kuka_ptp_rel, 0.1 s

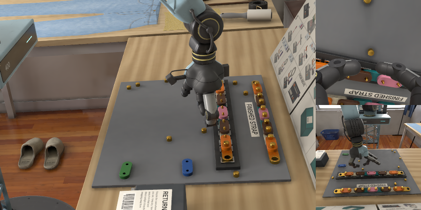R joints 33 49 33 104 -35 39 -85, 706 -84 819, -2 7 -100, -23 97 7, 24, tips 0 -25 158, 30 125 157, 0 22 160, -30 125 157. Torso joints 496. Camera 714 -1305 1512, -10 88 -47, 99 6 -9

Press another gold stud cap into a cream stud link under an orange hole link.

PTP_REL {A1 -0.47, A2 0.15, A3 -0.39, A4 0.21, A5 -0.11, A6 -0.54, A7 0.73}
GRIP(23.7)
